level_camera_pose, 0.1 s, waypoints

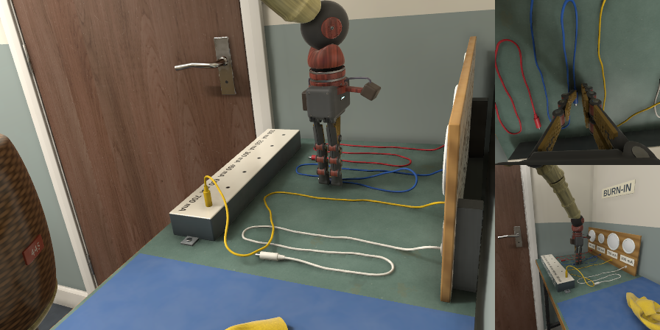R 121 384 831, 0 100 0, -51 0 -86, 18. Base. Camera 411, -5 39 92, 99 12 0
R530596458500600500449500414018 B500500500

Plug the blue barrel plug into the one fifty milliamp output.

R530597457500600499449499414019
